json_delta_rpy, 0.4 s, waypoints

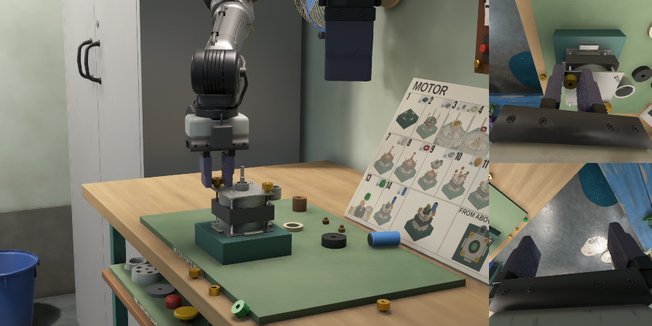R 419 -300 361, 0 0 -100, 0 -100 0, 94. L 228 208 128, 0 -1 -100, 94 34 0, 23. Base. Camera 400 -1014 418, -10 97 -21, 99 10 0

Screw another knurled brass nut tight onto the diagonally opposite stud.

{"right": {"position": {"x": 0.0, "y": -0.2, "z": 0.1}}, "left": {"position": {"x": 0.2, "y": -1.2, "z": 0.2}, "rotation": {"roll": 0.0, "pitch": 0.1, "yaw": 46.3}}}
